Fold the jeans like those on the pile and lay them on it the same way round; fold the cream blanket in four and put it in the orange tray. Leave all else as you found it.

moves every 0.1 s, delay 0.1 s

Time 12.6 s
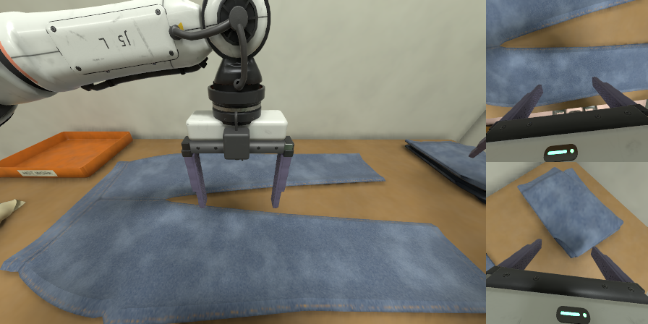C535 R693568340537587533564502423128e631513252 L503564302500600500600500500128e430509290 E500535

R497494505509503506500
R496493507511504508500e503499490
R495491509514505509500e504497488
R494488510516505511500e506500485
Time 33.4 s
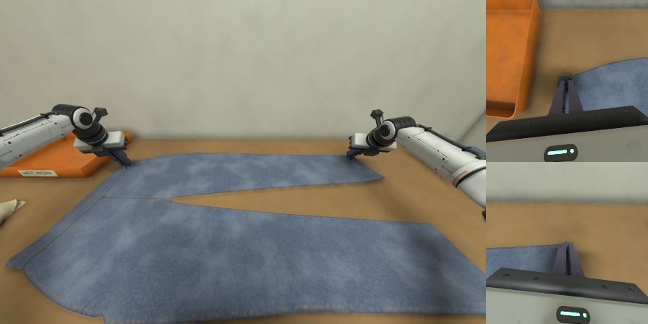C535 R625597401514575565598500479005e613551282 L386598384490589544598500521008e393540279 E500535

R496471496 L504477495
R496469494 L504477494
R497470492 L503478494e496488495
R498471490 L502479493
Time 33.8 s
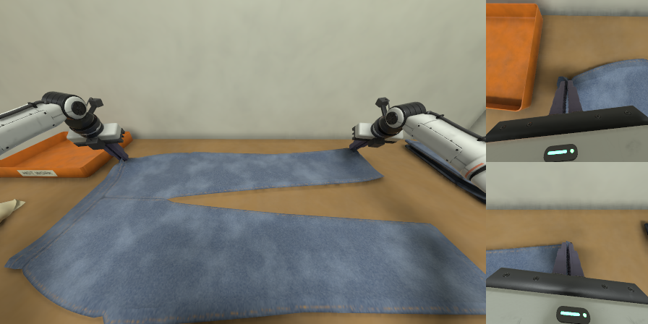C535 R623585399514574565598500479004e616547280 L387589382490589545598500521003e391536277 E500535

R499471488 L501480491
R500472486 L501482490
R500472484 L501482490
R500474483 L501483489
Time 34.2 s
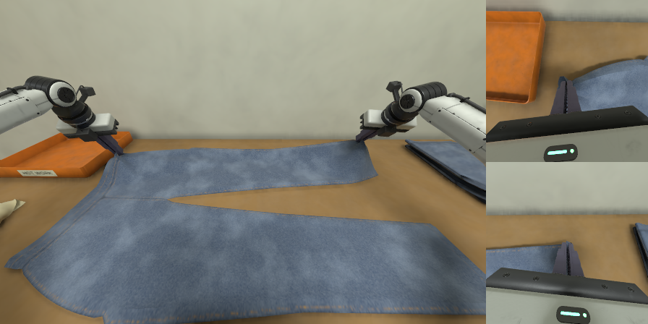C535 R622573393513574565598500479004e620543277 L388581378490589545598500521003e388533274 E500535

R500475482 L501484488
R500477481e511490487 L500485488
R501478479 L500485487
R501479478 L500485485
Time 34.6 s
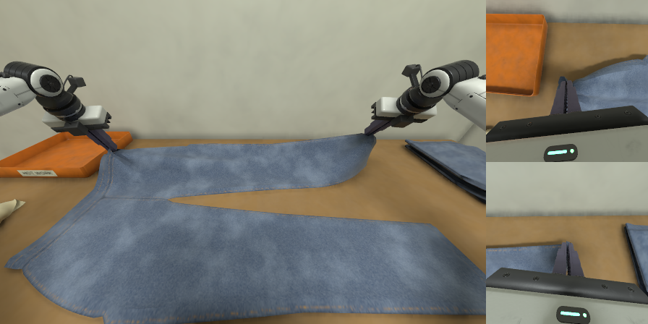C535 R622563385513574566598500479004e625540271 L389574373491589545598500521003e385531270 E500535

R501481477 L500486484
R501481475 L499486483
R501483473 L500487482
R501485474 L500489483
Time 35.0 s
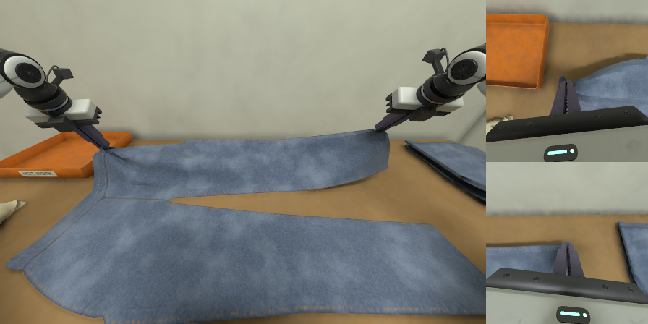C535 R622556376513574566598501479004e629539266 L389569367491589545598500521003e382530266 E500535

R501487477 L500491485
R501490481 L499493487
R501494486 L499494491
R501497493 L499497495
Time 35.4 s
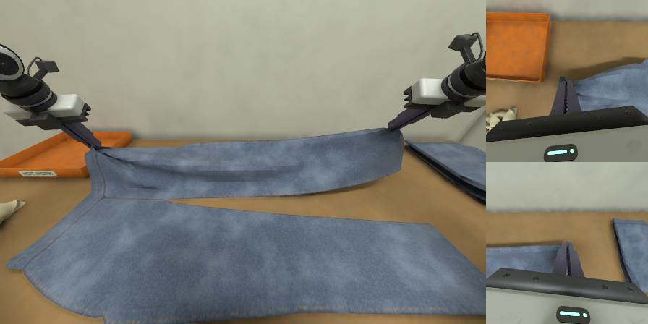C535 R622550366513574566598500479004e633538259 L389565360491589545598500521003e379530261 E500535

hold
hold
hold
hold
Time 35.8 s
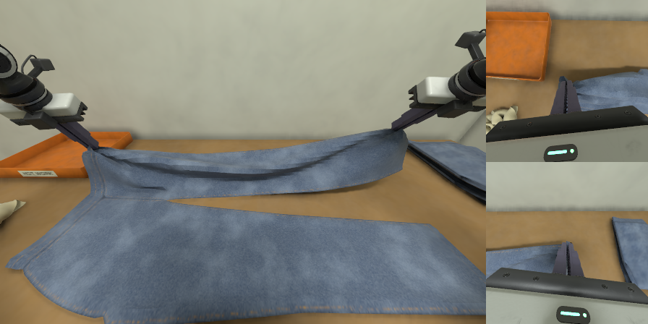C535 R622550364513575565598501479004e633538259 L389564359491589545598500521003e379530261 E500535

hold
hold
hold
hold
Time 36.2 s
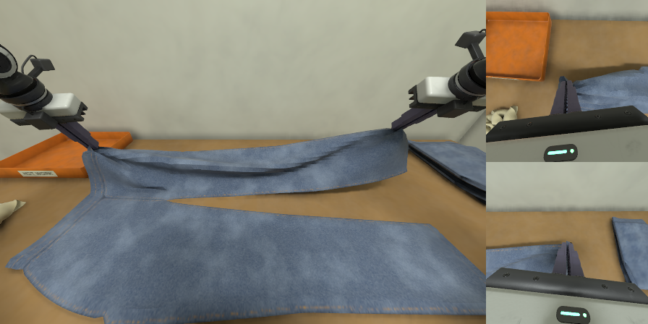C535 R622550365513575565598501479004e633538259 L389564359491589545598500521003e379530261 E500535

hold
hold
B498500500
B489500500
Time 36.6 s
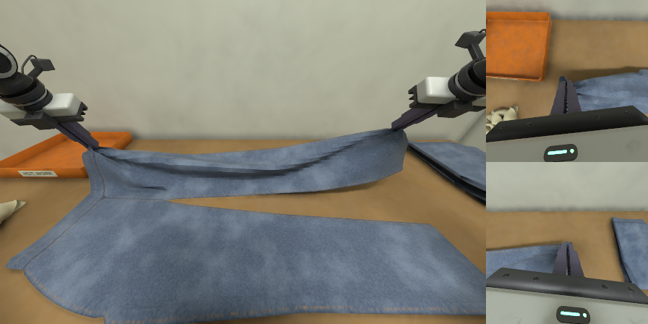C535 R622550365513575565598501479004e633538259 L389564359491589545598500521003e379530260 E500535

R500499499 B474500500
B460500499
B450500499
B443500499
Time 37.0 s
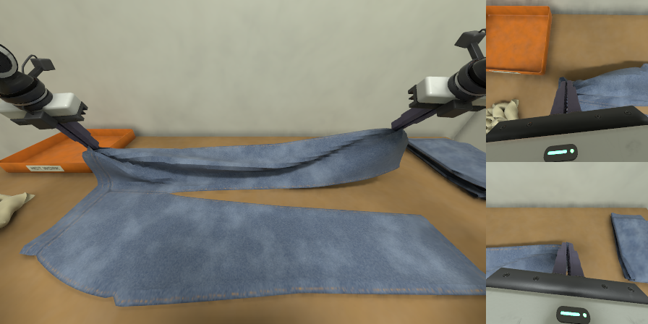C535 R622550365513575565598500479004e633538256 L389564359491589544598500521003e379530258 E500535

B441500500
B444500500
B450500500
B460500499
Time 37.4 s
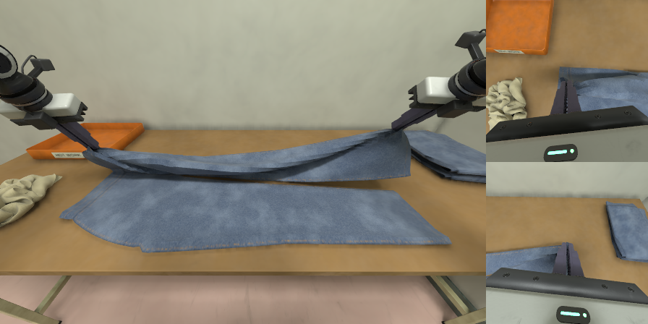C535 R622550365513574566598501479004e633538257 L389564360491589545598500521003e379530258 E500535

B473500499
B488500500
hold
hold
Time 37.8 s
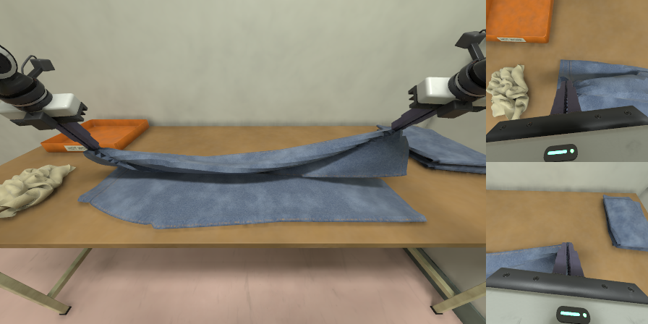C535 R622550365513574566598501479004e633538260 L389564360491589545598500521003e379530261 E500535

hold
hold
hold
hold
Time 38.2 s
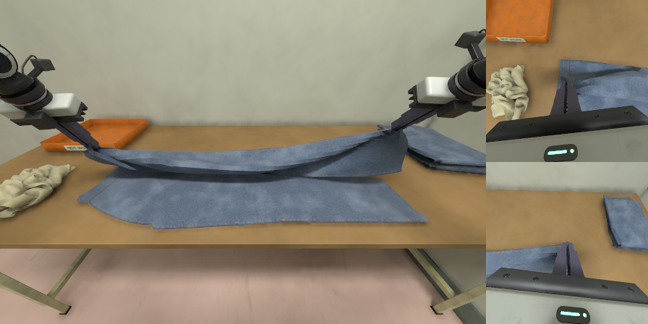C535 R622550365513575565598501479004e633538259 L389564359491589545598500521003e379530261 E500535

R500500500 L500500500
hold
hold
hold
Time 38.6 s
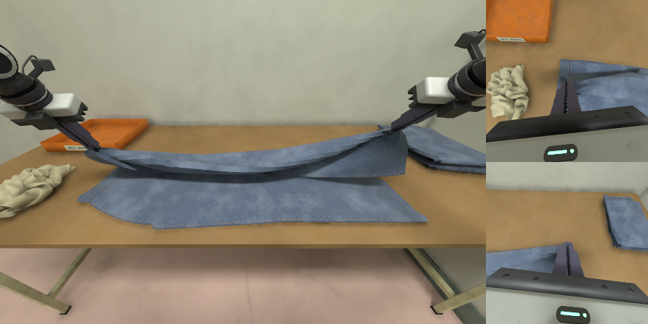C535 R622550365513574565598501479004e633538259 L389564360491589545598500521003e379530261 E500535

hold
hold
hold
hold
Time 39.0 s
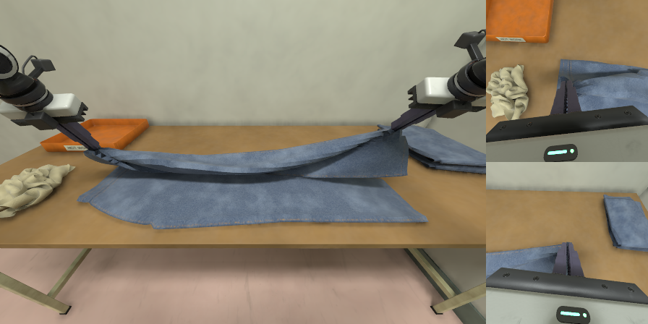C535 R622550365513575565598501479004e633538259 L389564360491589545598500521003e379530261 E500535

hold
hold
hold
hold
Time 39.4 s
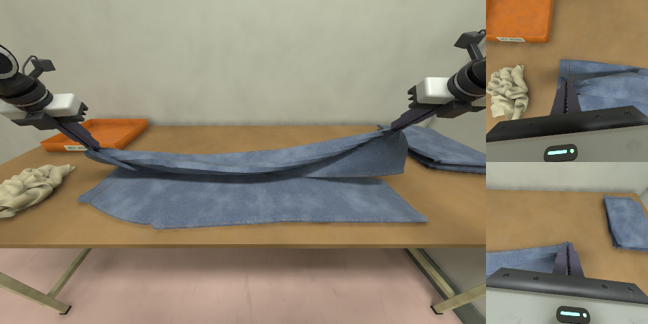C535 R622550365513575565598501479004e633538259 L389564360491589545598500521003e379530261 E500535

hold
hold
hold
hold
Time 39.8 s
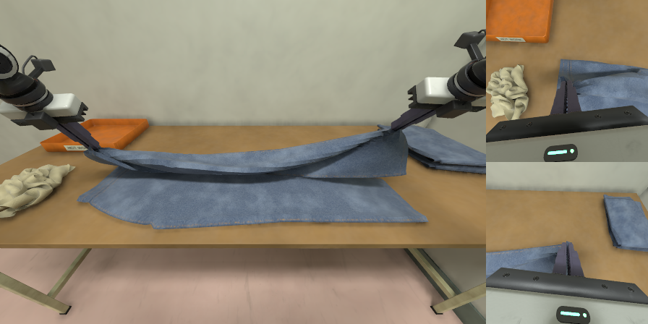C535 R622550365513575565598501479004e633538259 L389564360491589545598500521003e379530261 E500535

hold
hold
hold
hold
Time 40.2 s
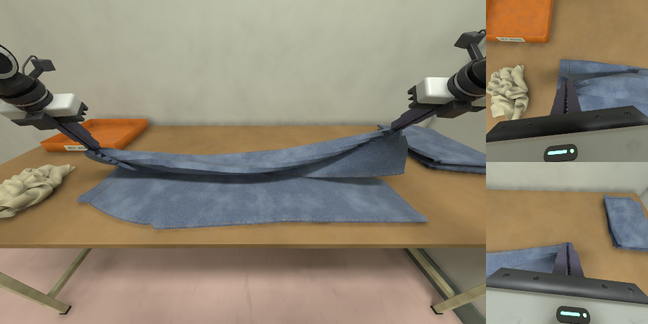C535 R622550365513575565598501479004e633538259 L389564360491589545598500521003e379530261 E500535

hold
hold
R501501500
R501507506502500500500
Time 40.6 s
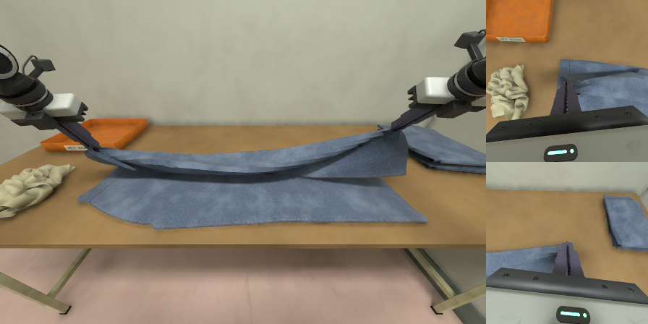C535 R622550365513574565598501479004e633538259 L389564360491589545598500521003e379530261 E500535

R501515512504500499500 L499501499
R501522514505500498500 L499502498
R502525513506500498500 L499503498
R502522509507500498500 L499504497
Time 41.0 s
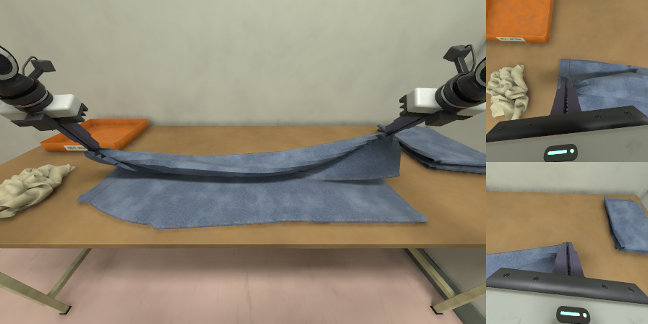C535 R622557370514571569598500479004e634542258 L389565359491589545598500521003e378531260 E500535

R502516504507500498500 L499505496
R501508495505500499500 L499505495501500501500
R501504485 L499505494502500501500
R501502475 L498506492503500501500
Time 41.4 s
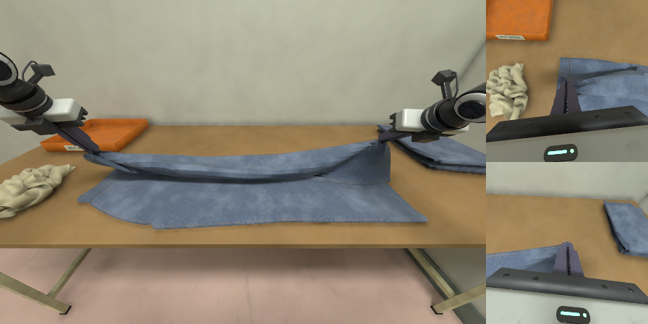C535 R623564370516564575598500480004e637545251 L389567357490588546598500521003e377532257 E500535

R502502468 L499507491503500501500
R502503468 L499508491503500501500
R501505471 L499509491504500501500
R501507472 L499510490504500501500
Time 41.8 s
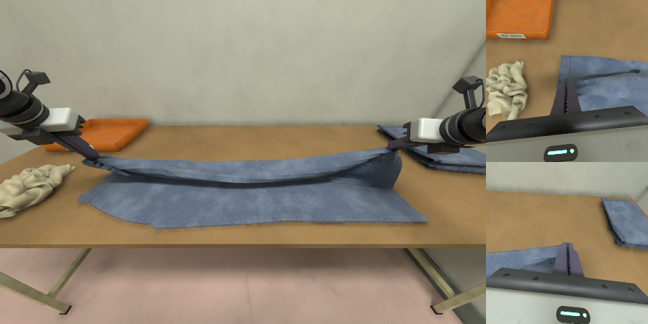C535 R623565357516564575598500480004e641543239 L388571354489586550598500521003e373535251 E500535

R501509472 L500511489504500501500
R502512473 L500511489505500501500
R502514475 L499512489505500501500
R501515476 L499513490505500501500
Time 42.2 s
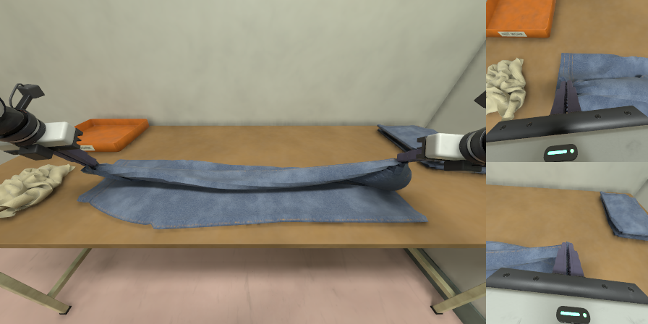C535 R623569346516564575598500480004e643541226 L388576349488582556598500521003e370538242 E500535

R501516477 L499513490504500501500
R502517478498500500500 L499514491503500501500
R502518479497500500500 L499515491
R501519480497500500500 L499516491500500500500
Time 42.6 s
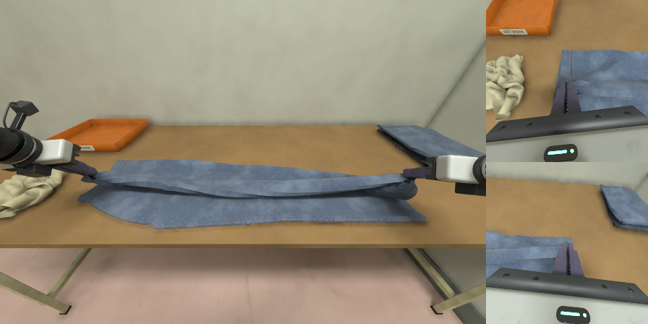C535 R623576336515565575598500480004e643538216 L388582345487579560598500521003e369540235 E500535

R501521480497500501500 L499515492
R502523481497501501500e498498486 L500516492
R502524482497501500500 L500516492
R501522485497500500500 L499516493
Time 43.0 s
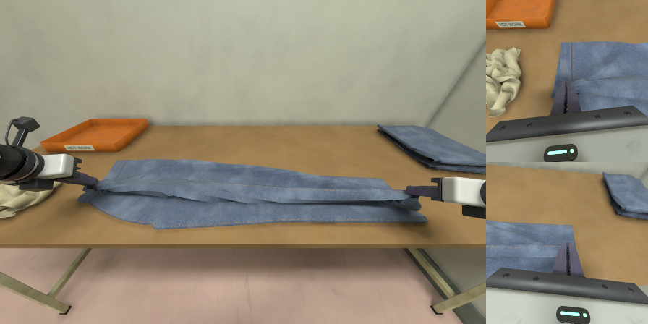C535 R624586328515568572598500479004e642536209 L388589342487579560598500521003e368541231 E500535

R501521486497500500500 L500514494
R501517490497500500500 L500511496
R501512493 L500508497
R501507496
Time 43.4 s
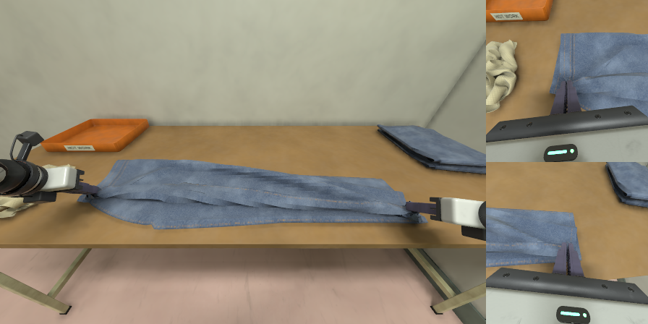C535 R624593323514570570598500480004e642535207 L387594340487579560598500521003e368542229 E500535

L500502499
hold
hold
R502501499499500500510 L499500500500500500510
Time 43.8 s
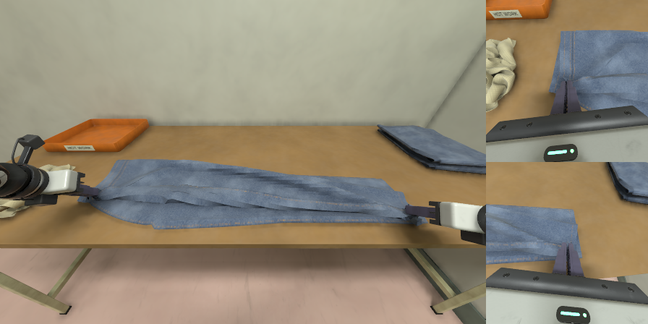C535 R624595322514570570598500480004e641535207 L387595340487579560598500521003e368542229 E500535

R502502499499500500522 L499501499500500500523
R502502498 L498501498
R502502498500500500535 L498501498500500500533
R502501497 L499501498
